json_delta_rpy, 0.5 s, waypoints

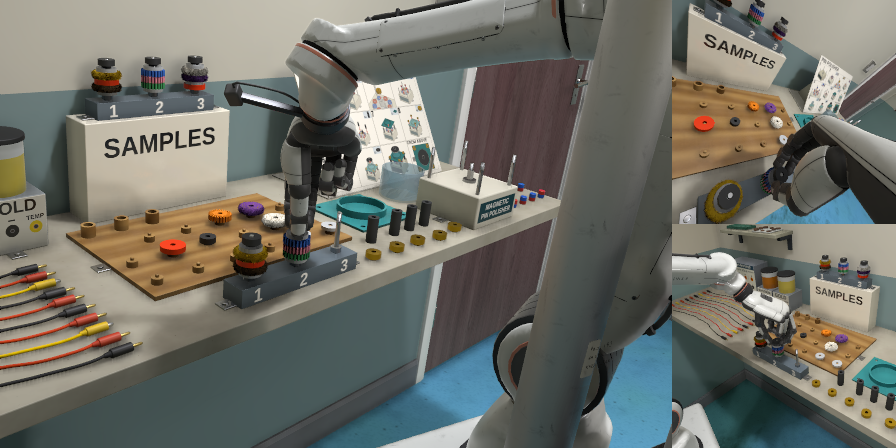R 476 112 95, 1 1 -100, 87 -49 0, 18, tips 20 46 176, 34 85 178, 8 86 178, -15 60 80, -31 59 72. Base. Camera -360 558 463, 80 -49 -36, -49 -87 10

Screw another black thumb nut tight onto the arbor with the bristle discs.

{"arm": {"position": {"x": 1.7, "y": 0.2, "z": 0.8}, "rotation": {"roll": -0.5, "pitch": 0.4, "yaw": -58.5}, "grip": 0.03, "thumb": {"thumb_x": 3.7, "thumb_y": 16.7, "thumb_z": -4.9}, "index": {"index_x": -1.7, "index_y": -8.4, "index_z": -2.7}, "middle": {"middle_x": 0.2, "middle_y": -10.3, "middle_z": -4.1}, "ring": {"ring_x": -0.3, "ring_y": 0.4, "ring_z": -0.4}, "little": {"little_x": 0.5, "little_y": -0.1, "little_z": 0.0}}}
